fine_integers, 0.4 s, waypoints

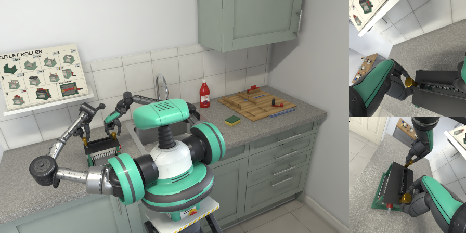R 490 97 1083, -1 1 -100, 45 89 0, 17, tips 15 24 124, 15 69 126, 7 44 73, -10 40 66, -21 39 60. L 515 246 1101, 1 1 -100, -90 -44 -1, 12, tips 16 -28 124, 15 -64 125, 6 -45 62, -10 -43 56, -22 -41 51. Base. Camera -737 413 1805, 77 -44 -47, -53 -85 -7
48964,9717,108342,-7206,-30417,-126,1712,1499,2434,12436,1485,6941,12551,665,4351,7337,-978,4013,6609,-2102,3881,5973,51503,24648,110138,-26485,16590,-11,1207,1618,-2751,12379,1501,-6434,12538,646,-4481,6214,-1012,-4319,5577,-2175,-4132,5089,0,0,0

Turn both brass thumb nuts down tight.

48957,9709,108349,-7206,-30419,-128,1698,1517,2436,12433,1479,6885,12545,660,4363,7361,-983,4023,6614,-2072,3871,5972,51498,24635,109098,-26392,16530,19,0,1518,-3851,12079,1693,-5167,12163,644,-4488,6213,-1038,-4261,5595,-2120,-4095,5122,-2,11,2
